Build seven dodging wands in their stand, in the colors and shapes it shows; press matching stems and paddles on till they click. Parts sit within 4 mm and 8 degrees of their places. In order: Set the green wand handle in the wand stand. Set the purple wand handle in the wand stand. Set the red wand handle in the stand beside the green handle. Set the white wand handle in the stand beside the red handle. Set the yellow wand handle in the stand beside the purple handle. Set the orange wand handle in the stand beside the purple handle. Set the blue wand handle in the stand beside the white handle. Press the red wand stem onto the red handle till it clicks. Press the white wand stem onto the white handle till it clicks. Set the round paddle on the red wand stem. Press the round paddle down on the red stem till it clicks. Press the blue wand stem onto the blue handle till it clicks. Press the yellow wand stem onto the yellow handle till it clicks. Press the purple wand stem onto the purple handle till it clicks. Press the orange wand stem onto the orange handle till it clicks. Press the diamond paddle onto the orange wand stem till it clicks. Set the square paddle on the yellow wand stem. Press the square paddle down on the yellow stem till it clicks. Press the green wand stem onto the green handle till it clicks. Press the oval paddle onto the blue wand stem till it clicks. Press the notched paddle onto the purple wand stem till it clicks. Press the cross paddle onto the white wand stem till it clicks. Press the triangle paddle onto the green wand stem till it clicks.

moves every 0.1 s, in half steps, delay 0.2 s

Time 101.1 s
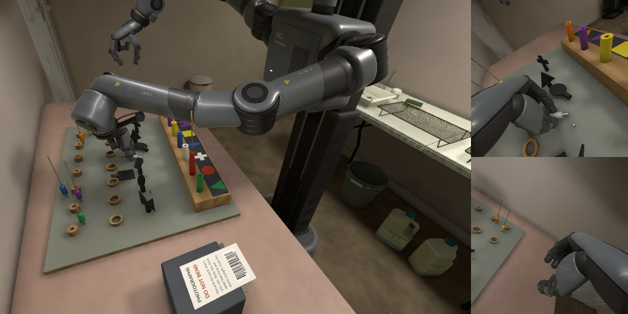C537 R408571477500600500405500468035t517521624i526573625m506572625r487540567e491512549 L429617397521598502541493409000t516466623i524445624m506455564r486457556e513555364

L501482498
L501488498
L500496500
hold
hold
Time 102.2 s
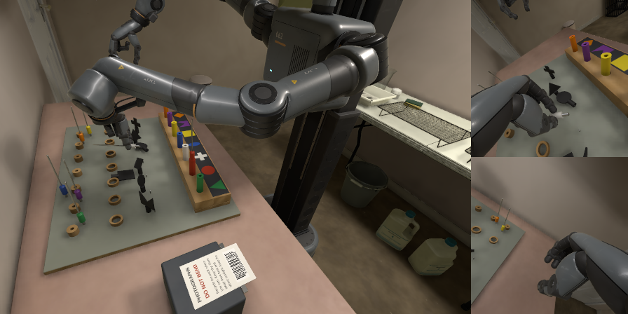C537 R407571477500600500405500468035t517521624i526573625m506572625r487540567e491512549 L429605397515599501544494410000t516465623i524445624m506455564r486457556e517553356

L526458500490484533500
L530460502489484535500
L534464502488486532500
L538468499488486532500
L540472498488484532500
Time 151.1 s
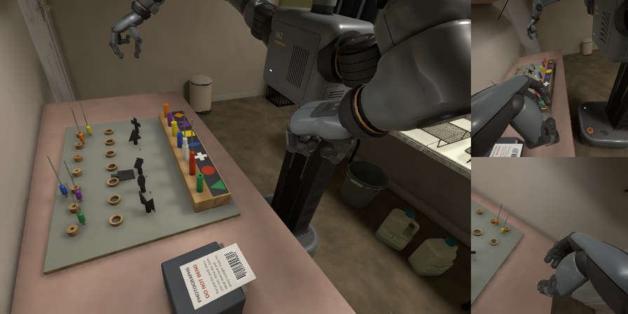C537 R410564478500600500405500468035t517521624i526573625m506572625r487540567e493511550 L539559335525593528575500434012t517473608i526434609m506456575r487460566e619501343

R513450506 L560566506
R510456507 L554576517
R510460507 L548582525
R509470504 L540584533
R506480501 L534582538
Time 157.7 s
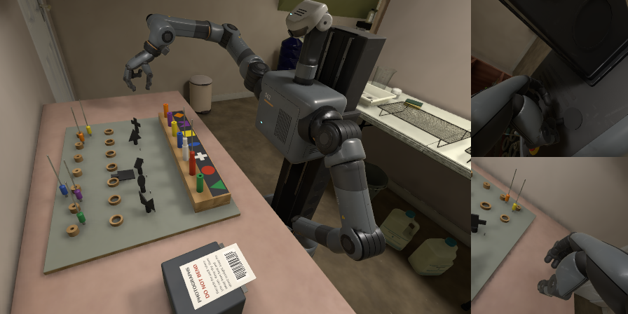C537 R415596480500600500405500468035t517521624i526573625m506572625r487540567e498559553 L578755420479598499539507408012t517473608i526434609m506456575r487460566e598636344

hold
L496504498
L487514494
L479524493500502500500
R500500500 L483532495
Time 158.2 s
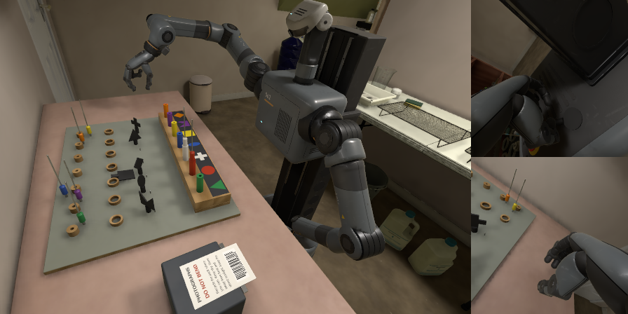C537 R415596480500600500405500468035t517521624i526573625m506572625r487540567e498558553 L577756420479598499539507408012t517473608i526434609m506456575r487460566e598637344

L489534495
L498530499
L498522499
L500512500
L498506499
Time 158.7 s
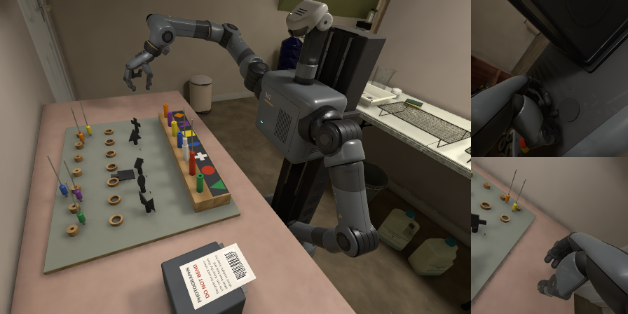C537 R415596480500600500405500468035t517521624i526573625m506572625r487540567e498558553 L574764419479598499538507408012t517473608i526434609m506456575r487460566e598641349

hold
hold
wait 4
Lt500497500i500504500
Lt500496500i500505500
Li500505500
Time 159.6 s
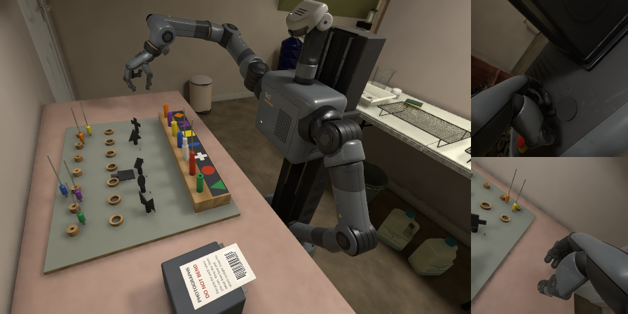C537 R415596480500600500405500468035t517521624i526573625m506572625r487540567e498558553 L574765419479598499538507408012t517473608i526434609m506456575r487460566e599642351

Lt500497500i500505500
Li500505500
Li500505500
Lt500497499i500506499
Lt500496499i500506499
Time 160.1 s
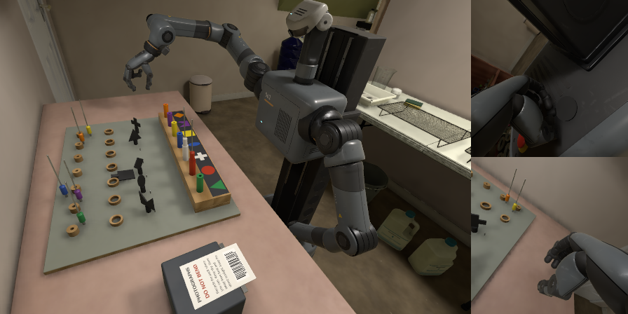C537 R415596480500600500405500468035t517521624i526573625m506572625r487540567e498558553 L574765419479598499538507408003t517468608i525443609m506456575r487460566e599642351

Lt500500499i500501499
Lt500498499i500503498m500501499r500500499
Lt501497498i500503497m500500497r500500497
Lt501495499i500505498
Lm500500497r500500497
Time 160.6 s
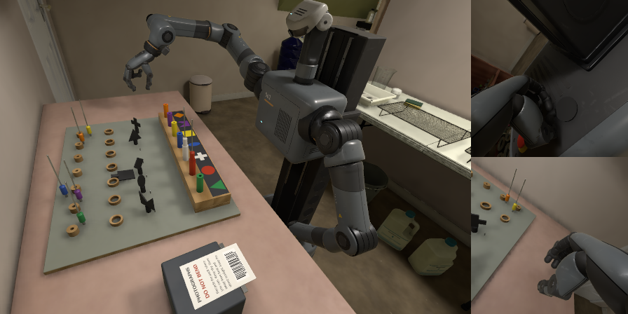C537 R415596480500600500405500468035t517521624i526573625m506572625r487540567e498558553 L574765419479598499538507408000t517467608i525445609m506456574r487460566e599642351

Lm500500497r500500497
Li500505497m500500497r500500497
hold
Lm500500497r500499498
hold
L500498500
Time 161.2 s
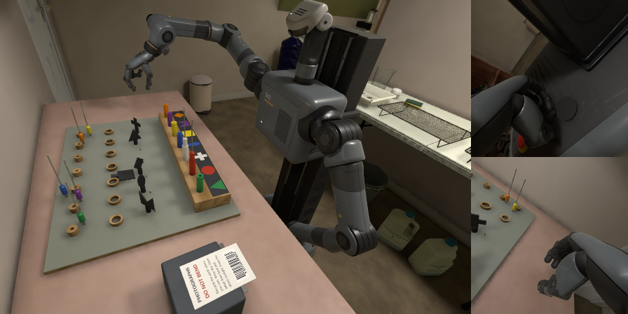C537 R415596480500600500405500468035t517521624i526573625m506572625r487540567e498558553 L574765419479598499538507408000t517467608i525446610m506456569r487460560e599642351

L502492501m500500498r500499498
L502486501
L500482500
L498482499
L500490500
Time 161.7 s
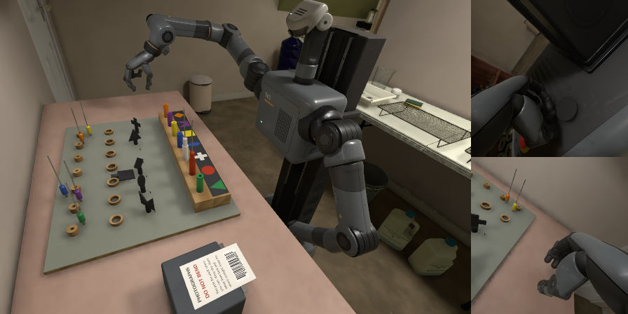C537 R415596480500600500405500468035t517521624i526573625m506572625r487540567e498558553 L574763419479598499538507408000t517467608i525446610m506456565r487458558e598641349

hold
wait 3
L500498500
R500494500e500494500 L500492500e502494501
R500484500e500484500 L500484500e502484501
R500474500e500472500 L500474500e501474503
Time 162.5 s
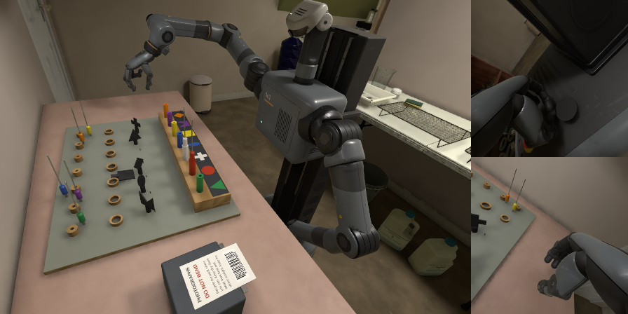C537 R415596480500600500405500468035t517521624i526573625m506572625r487540567e498558553 L574761419479598499538507408000t517467608i525446610m506456565r487458557e597640347

R500464500e500462500 L500464500e499464502
R500454500e500458500 L500456500e498456499
R500446500e500456500 L499448502e494452493
R500450500e500456500 L500448500e496452494
R501454498e500456500 L500452500e499454497
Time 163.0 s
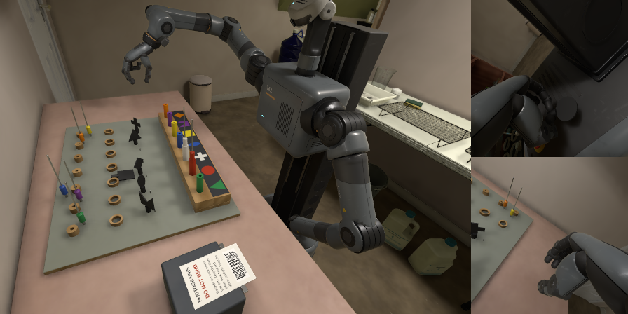C537 R415588480500600500405500468035t517521624i526573625m506572625r487540567e498550553 L574753419479598499538507408000t517467608i525446610m506456565r487458557e597631347

R502456501e500456500 L502456501e500456500
R502458501e500458500 L500458500e500458500
R500458500e500458500 L500458500e500458500
R500456500e500458500 L500456500e500458500
R500456500e500458500 L500456500e500458500
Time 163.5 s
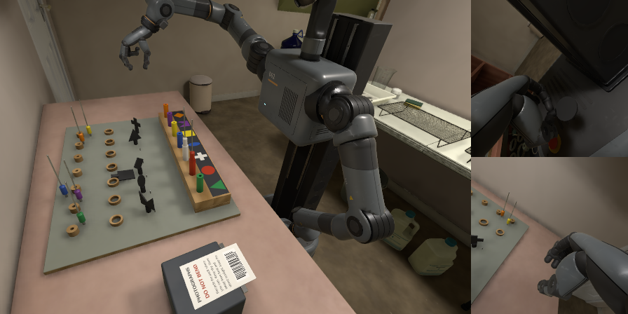C537 R415575480500600500405500468035t517521624i526573625m506572625r487540567e498538552 L574740419479598499538507408000t517467608i525446610m506456565r487458557e597619346

R500460500e500458500 L500460500e501460503
R500458500e500458500 L500460500e500458500
R500458500e500458500 L500458500e500458500
R500460500e500458500 L500460500e502460501
R500460500e500458500 L500460500e502460501
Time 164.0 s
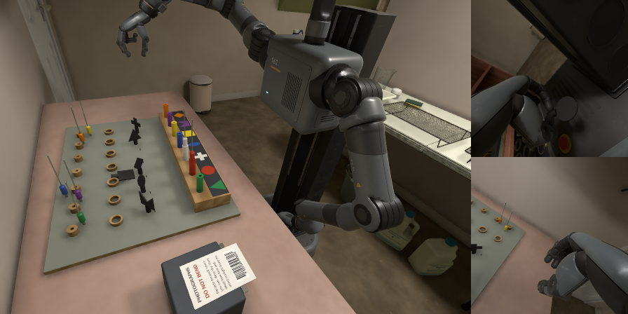C537 R415563480500600500405500468035t517521624i526573625m506572625r487540567e498527552 L574728419479598499538507408000t517467608i525446610m506456565r487458557e597607346

R500460500e500460500 L500460500e500460500
R500460500e500460500 L500460500e500460500
R500462500e500460500 L500460500e500460500
R500464500e500460500 L500464500e502462505
R500474500e502462501 L500474500e506468511
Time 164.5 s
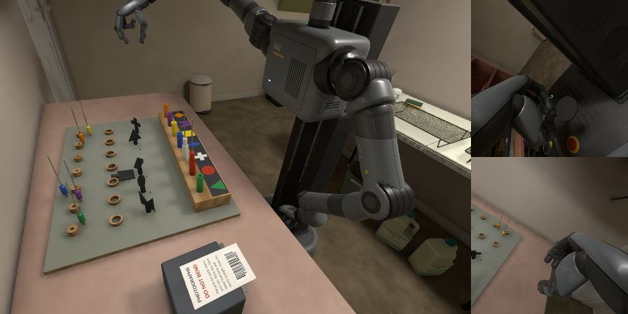C537 R415552480500600500405500468035t517521624i526573625m506572625r487540567e498516552 L574717419479598499538507408000t517467608i525446610m506456565r487458557e597596346

R500486500e502476501 L500486500e505482509
Le501494503
hold
hold
hold
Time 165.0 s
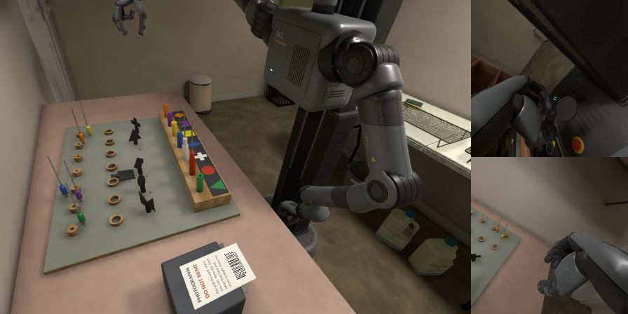C537 R415546480500600500405500468035t517521624i526573625m506572625r487540567e498508553 L574711419479598499538507408000t517467608i525446610m506456565r487458557e598590348

hold
L501486494501498498500
L500470485502496496500
L497456472503494493500
L498442464507492490500
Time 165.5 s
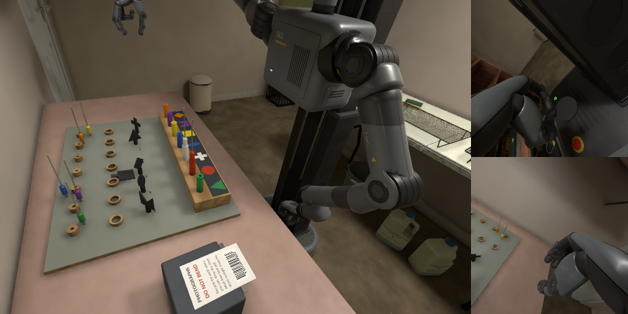C537 R415546480500600500405500468035t517521624i526573625m506572625r487540567e498508553 L574709418480598499539507408000t517467608i525446610m506456565r487458557e597589347

L497428455507490488500
L496418448508488486500
L494414447510486487500
L497412446510486487500
L495414446510486487500
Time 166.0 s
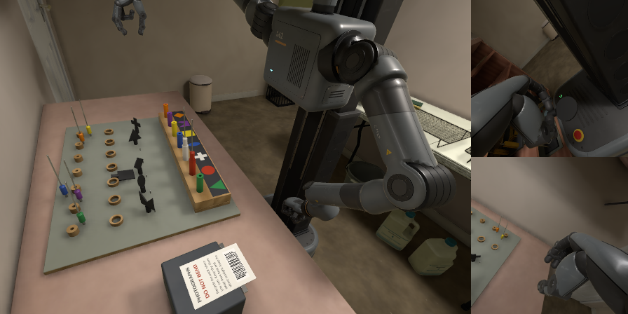C537 R415546480500600500405500468035t517521624i526573625m506572625r487540567e498508553 L573691406490599503548508413000t517467608i525446610m506456565r487458557e594574333

L495416446511486485500
L494414443509488484500
L494414443508488486500
L494416443510486487500
L497416442511486485500e536404513
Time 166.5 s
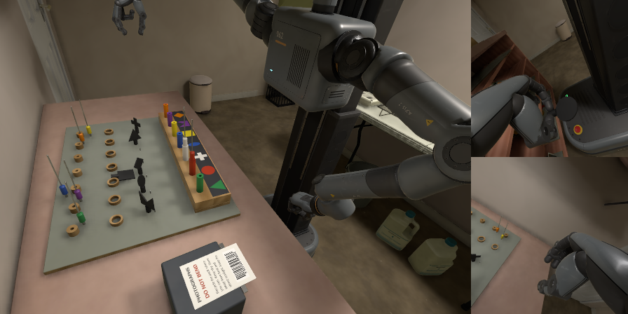C537 R415546480500600500405500468035t517521624i526573625m506572625r487540567e498508553 L573667392502599511559508420000t517467608i525446610m506456565r487458557e599547324

L494416443509488484500t500497499i499506496
L490414443508488486500
L492414442510486487500
L491416444510486487500
L490416443511488485500
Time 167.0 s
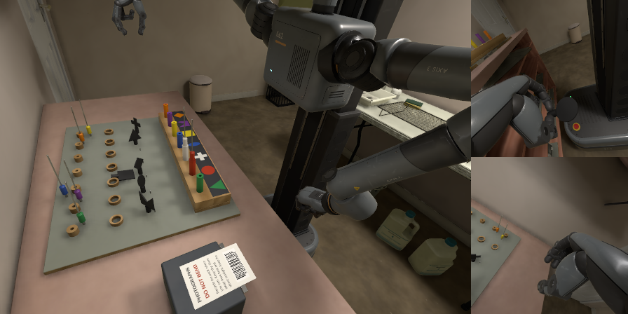C537 R415546480500600500405500468035t517521624i526573625m506572625r487540567e498508553 L571644377513597520570505429000t517467608i525446609m506456565r487458557e607520328

L490416441511488485500
L489416441511486485500
L486416442508486486500
L485414444507490490500
L486414446505496493500
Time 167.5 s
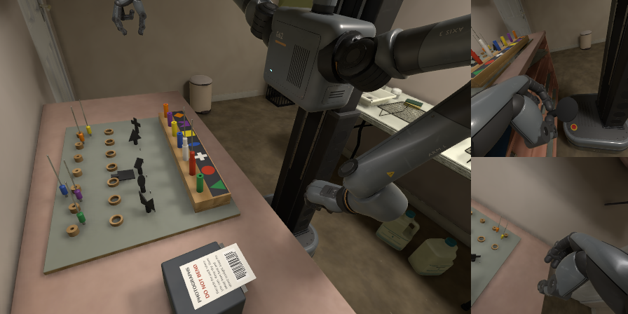C537 R415546480500600500405500468035t517521624i526573625m506572625r487540567e498508553 L569621362522592531579502438000t517467608i525446609m506456565r487458557e611500338

L484414445e528478540
L482414446e540494539
L478414449e543506532
L476412450e536514522
L472414453e529518513
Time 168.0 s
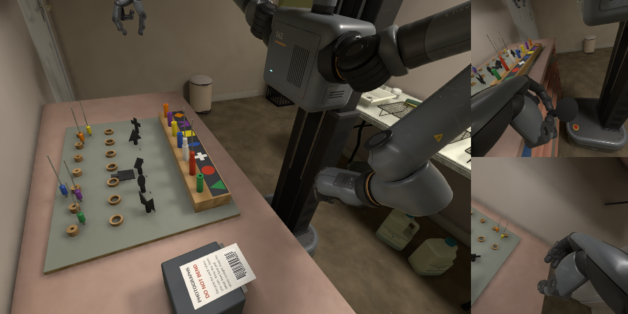C537 R415546480500600500405500468035t517521624i526573625m506572625r487540567e498509553 L564598348524591534580500441000t517467608i525446609m506456565r487458557e618492350

L468414453e523524501
L463414460e514524493
L456414466e505526483
L445418476e496524474
L436426486
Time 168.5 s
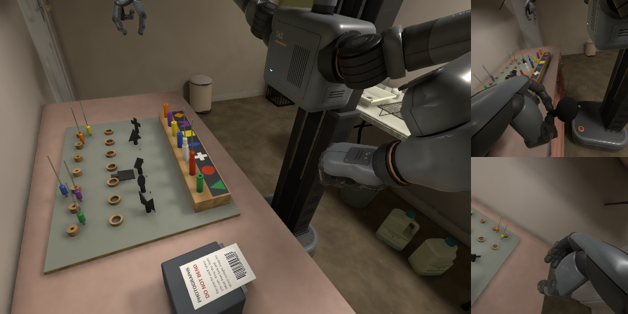C537 R415546480500600500405500468035t517521624i526573625m506572625r487540567e498508553 L555574337525591534580500440000t517467608i525446609m506456565r487458557e625497353

R500500500 L435440498
L440456509
L451474512
L467486512
L483494508
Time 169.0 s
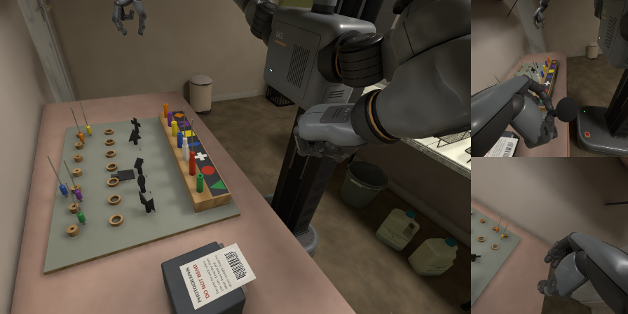C537 R415546480500600500405500468035t517521624i526573625m506572625r487540567e498508553 L539558336525591534580500440000t517467608i525446609m506456565r487458557e621502345

hold
hold
hold
L480498511507500494500
L459500524513502486500
L440502533518506479500
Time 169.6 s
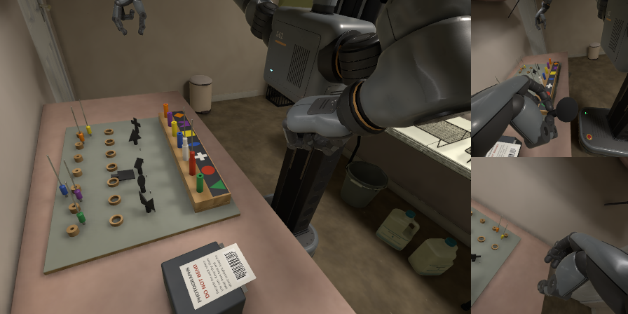C537 R415546480500600500405500468035t517521624i526573625m506572625r487540567e498508553 L536557337525591534580500440000t517467608i525446609m506456565r487458557e619502343

L430502537520508474500
L427504543521506472500
L426504545521506472500
L428504545521506472500
L428504545521506472500
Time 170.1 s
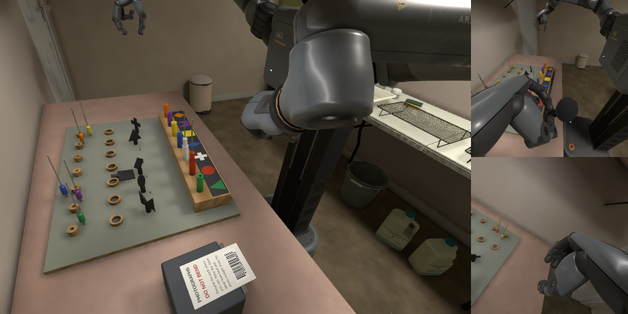C537 R415546479500600500405500468035t517521624i526573625m506572625r487540567e498508553 L521557346544577546577494436000t517467608i525446609m506456565r487458557e602509329

L428506545519506471500
L428508545519506471500
L428512545519506471500e396536499
L428512545517506470500
L431514544514506471500
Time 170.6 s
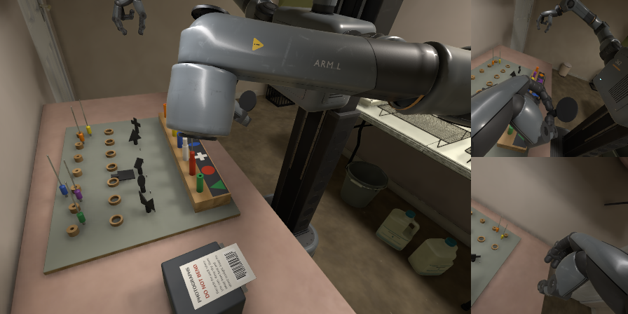C537 R415546480500600500405500468035t517521624i526573625m506572625r487540567e498508553 L502557359566552555570486429000t517467608i525446609m506456565r487458557e574522321

L433518543515506470500e407556523
L442520538515506470500e417570530
Re500502500 L453524532515506470500e431568533
L468528523511504474500e448558530
L478526515507504483500
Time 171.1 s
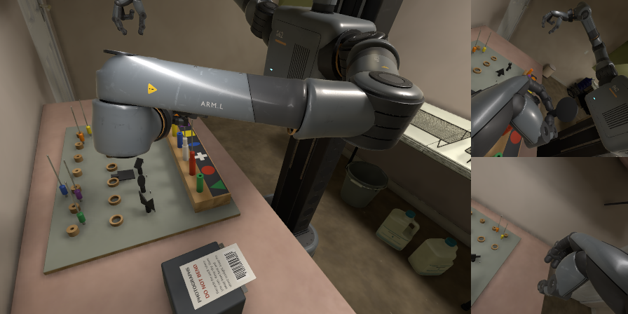C537 R415546480500600500405500468035t517521624i526573625m506572625r487540567e498507553 L484560371580522555560479423000t517467608i525446609m506456565r487458557e547535326

L491514507503502493500
hold
hold
hold
hold
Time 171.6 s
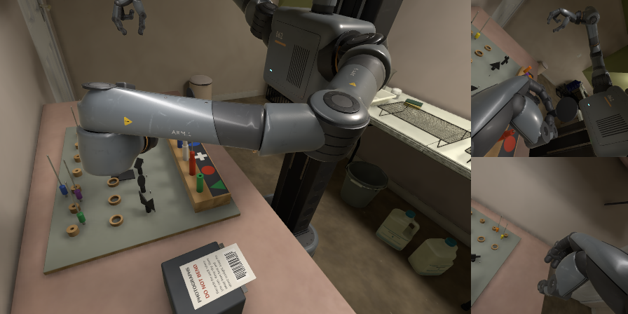C537 R415546480500600500405500468035t517521624i526573625m506572625r487540567e498508553 L479565374584507554554475419000t517467608i525446609m506456565r487458557e539544331

L500504500
L500510500498500499500
L502512501
L502510501498500499500
L502510501
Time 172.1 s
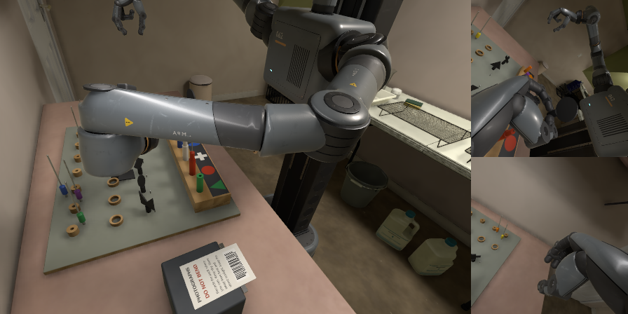C537 R415546480500600500405500468035t517521624i526573625m506572625r487540567e498508553 L479566374584508554554475420000t517467608i525446609m506456565r487458557e539544331

L500512500
L500512500
L500512500
L500512500
L500510500
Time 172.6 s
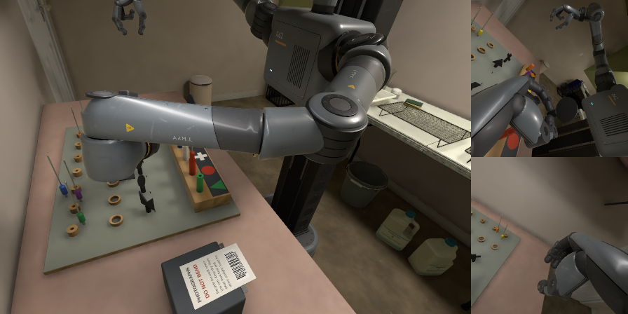C537 R415546480500600500405500468035t517521624i526573625m506572625r487540567e498508553 L479569374584508554554474420000t517467608i525446609m506456565r487458557e539545332

L502510501
L502508501t502496498
hold
hold
Lt501496499i500505497
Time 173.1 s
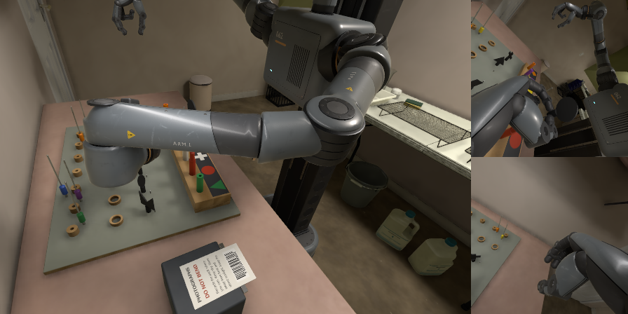C537 R415546480500600500405500468035t517521624i526573625m506572625r487540567e498508553 L479572374584508554554474420000t517467608i525446609m506456565r487458557e539547332

L500500500499500502500t500498499i500502498
L497500501t499500500i500499500
Lt500501500
L500498500498500499500t500502500i500498500
Lt500503500i500498500
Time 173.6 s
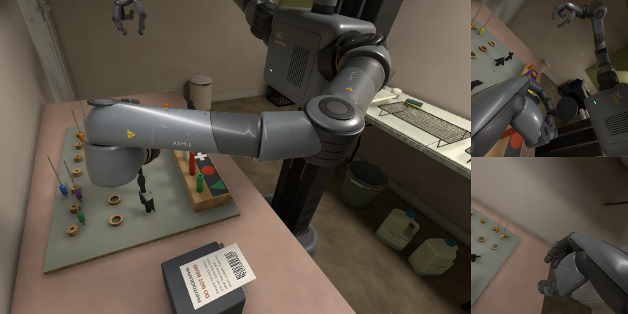C537 R415546480500600500405500468035t517521624i526573625m506572625r487540567e498508553 L479572374584509554554474420000t517468608i525446609m506456565r487458557e539547332

Lt500504500i500494500m500500502r500501501
Lt500503500i500493500m500501505r500501505
Lt500499500m500500506r500502506
R502498496t500504500i500497500m500496500 L496500498t500500499i500496500m500500506r500501506
R514486478500498500500t500506500i500495500m500494500 L478492486t500505500i501493500m500500504r500500504
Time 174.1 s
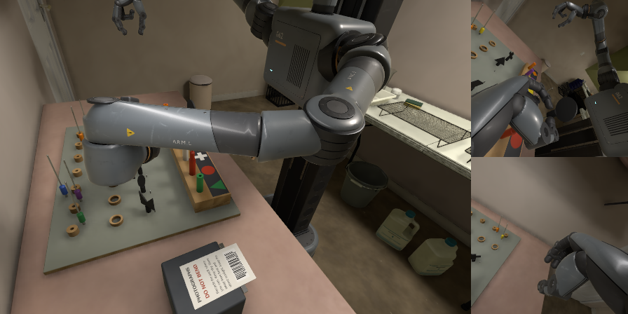C537 R415546480500600500405500468035t517521624i526573625m506572625r487540567e498508553 L479572374584509554554473420008t517472608i525440609m506456567r487459559e539547332

R528474455t500505500 L461482470499500502500t500508501i501491499m500500503r500500503
R541474430499496502500t500504499i500499500m500498499 L462482462495494511500t500507501
R551478413499494502500t501510498i500496499m500495498r500500498 L474486458489486519500t500503500i500497500
R558482405499494502500t500499500i500498500m500500499r500501500 L489490454485482524500
R560486406500494500500t500497500m500501500 L501492452484482526500e541474470
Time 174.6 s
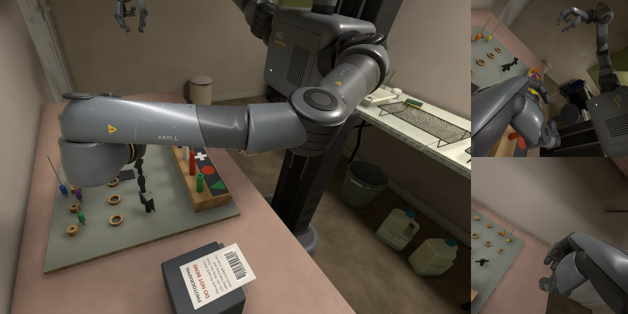C537 R420542471499600499406499466024t517527624i525568625m506567625r487540567e495508551 L472569369582512555556474422019t517478608i526429609m506456574r487460566e533545336

R557492407500494500500m500502501r500500501 L505496454482480527500e550470465
R556494405499496502500t500498500e452486451 L504498456480480526500
R558496405499496502500e453480443 L506498455479480524500
R558496405499494502500 L508498456479480524500
R558498405500494500500 L510498456479480524500
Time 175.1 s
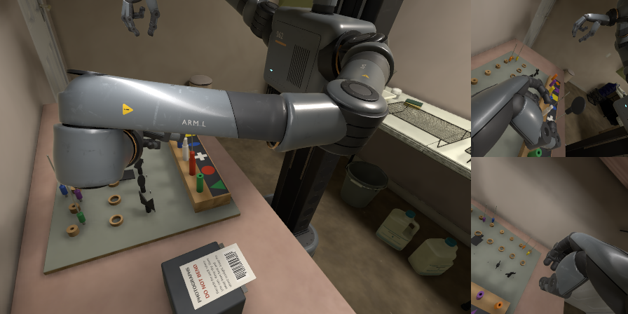C537 R436539445498600499408498461023t517527623i525566625m506567625r487540567e483505540 L471569357565540564575479437020t517479608i526428609m506456574r487460566e543538328

R557500407499494502500 L512500457478482521500
R556502406497494501500 L512500457476480520500
R556504406497494501500 L511498459474480519500
R557506407 L513500460473480517500
R558506405499494502500e482480401 L513500460473480517500
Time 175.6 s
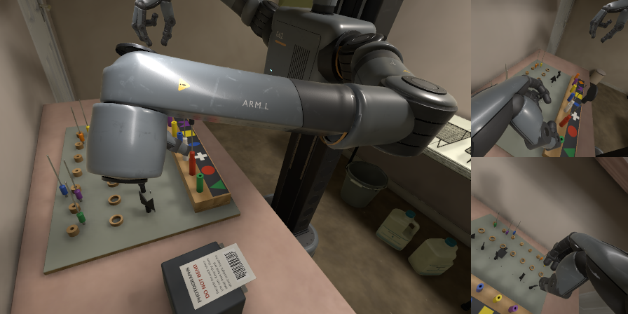C537 R451539419497600499410497457023t517527623i525566625m506567625r487540567e470501520 L472569345542565563589485456020t517479608i526428609m506456574r487460566e560532322

R557508407499494502500 L513502460474480515500
R557510407497494501500 L513502460472482514500
R555516408497494501500 L513502460470482513500
R554520410499494502500 L514502462471480511500
R551526417499494502500 L514504462472480510500
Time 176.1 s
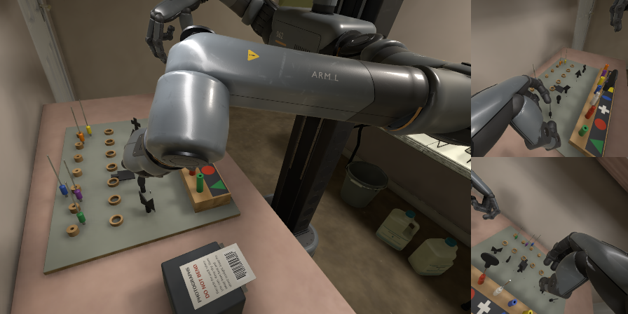C537 R467541393497600498412496452023t517527623i525566625m506566625r487540567e466497493 L475570333520584550597490477020t517479608i526428609m506456574r487460566e576526320

R543532429497494501500 L514504462470480509500
R527536457 L511502464468480508500
R512536483 L510502467469480506500
R502522496 L509504473468480504500
L508504475468482504500
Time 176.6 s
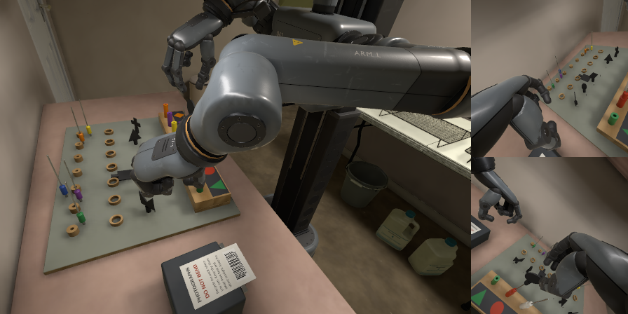C537 R479549373496600498414495448023t517527623i525566625m506566625r487540567e468498471 L478572322504596526600496498020t517479608i526428609m506456574r487460566e588519322

L509502473475486502500
L509502473482488501500
R500500500 L505502483489494500500
L502502494496498500500
hold
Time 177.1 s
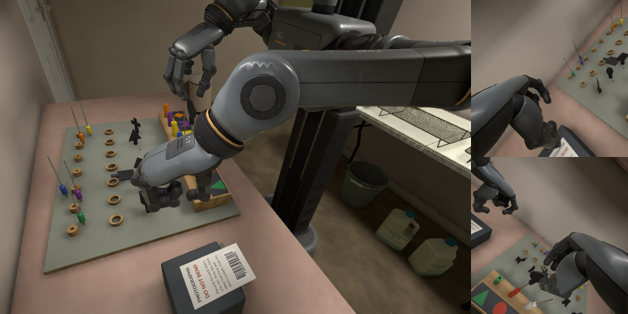C537 R480552373496600497414495448023t517527623i525566625m506566625r487540567e468499470 L480573313500600502599500514020t517479608i526428609m506456574r487460566e594516324

hold
R500516500500498500500t500502500i500497500m500497500
R501530498500496500500t500504500i500495500m500495500
R501534498500494500500m500495500
R500530500t500503501i500495500m500495500
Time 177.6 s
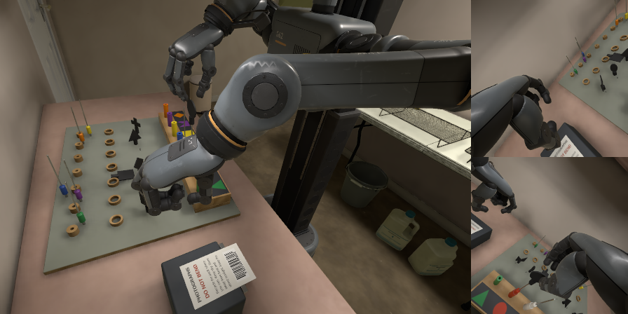C537 R479553373496600497415495448022t517527623i525566625m506566625r487540567e468500470 L481573313500600500599500515020t517479608i526428609m506456574r487460566e594516325

R502524501500496500500t500503501i500495500m500495500
R502516501t500504500i500495500m500495500
R500508500t500506500i499495500m500495500
R500504500t500506500i499495500m500495500
Rt500505500i500495500m500495500
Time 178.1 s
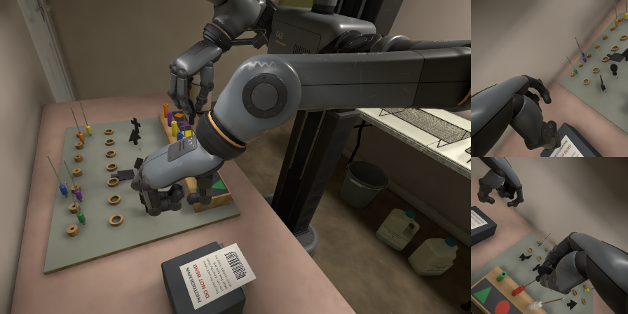C537 R480560372496600497417495445008t517533624i524558625m506557625r487540567e467503470 L481573313500600500599500515020t517479608i526428609m506456574r487460566e594516325

Rt500504500
Rt501515494i499493497m500494496r500500498
Rt504530486i499486493m500487492r500500497
Rt506539477i498480489m500482488r500500497
Rt506537479r500500497
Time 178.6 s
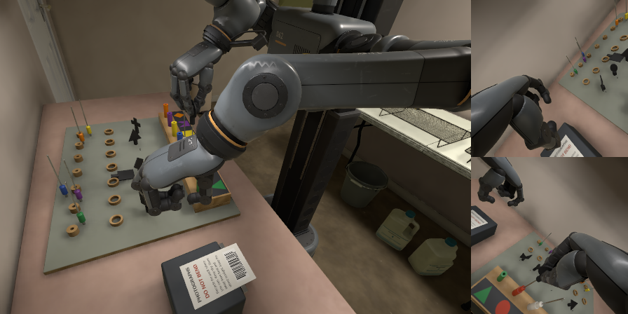C537 R480561372496600497417495445000t517538624i524553625m506552625r487540566e467503470 L481573313500600500599500515020t517479608i526428609m506456574r487460566e594516325

Ri498478489m500481488r500500497
R500498500497510503500r500500497
R497498501495518507500r500500497
R500500500
R500500500499504502500r500501497 L500500500
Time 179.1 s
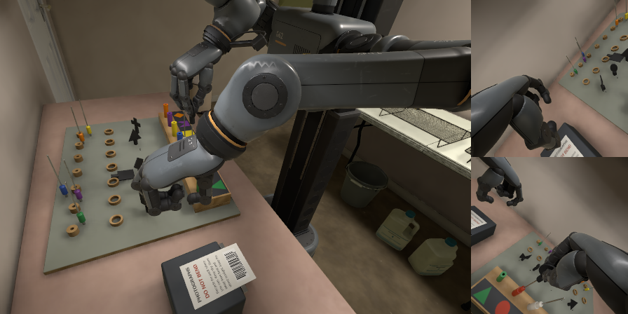C537 R479561372495600496415494447000t517540623i524553625m506552624r487540561e467503469 L481573313500600500599500515020t517479608i526428609m506456574r487460566e594516325

hold
hold
R502500501r500501499
R503504499
R502508501
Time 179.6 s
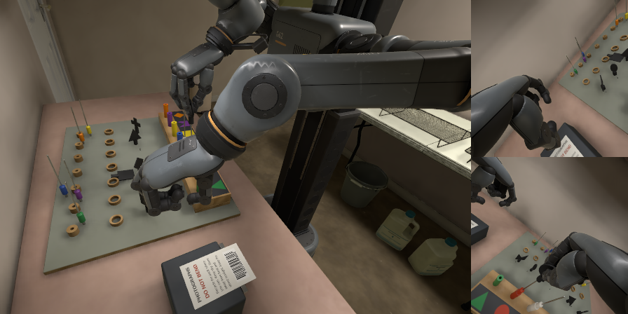C537 R479561372493600495413491452000t517540623i524553625m506552624r487541558e468502468 L481573313500600500599500515020t517479608i526428609m506456574r487460566e594516324

R500512500
R499516502
R499520502
R500522500
R500528500
